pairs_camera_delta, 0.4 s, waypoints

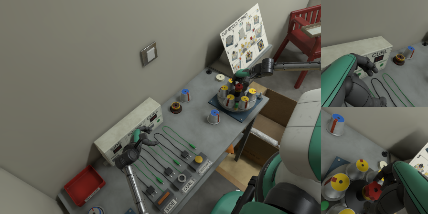R 419 -107 1161, 11 63 77, -56 -60 57, 29, tips 15 17 125, 15 77 125, 7 44 74, -10 40 66, -22 39 59. L -36 133 973, 68 13 73, 50 65 -58, 54, tips 15 -12 125, 24 -81 126, 7 -81 125, -10 -40 66, -22 -39 59. Base. Camera 1000, -10 -62 -78

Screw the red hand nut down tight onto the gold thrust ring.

R: position x=+0 y=-1 z=+1 rotation rx=-3.3 ry=-21.9 rz=-26.0 grip=+1 thumb thumb_x=+1 thumb_y=-1 thumb_z=+0 index index_x=+0 index_y=+0 index_z=+0 middle middle_x=+0 middle_y=+0 middle_z=+0 ring ring_x=+0 ring_y=+0 ring_z=-1 little little_x=+0 little_y=+1 little_z=-1 | L: position x=+0 y=+0 z=+1 rotation rx=+0.1 ry=-0.2 rz=-0.2 grip=+1 thumb thumb_x=+0 thumb_y=+1 thumb_z=+0 index index_x=+0 index_y=+0 index_z=+0 ring ring_x=+0 ring_y=+0 ring_z=+0 little little_x=+0 little_y=+0 little_z=-1 | base forward=+0 left=-1 turn_left=+0.0
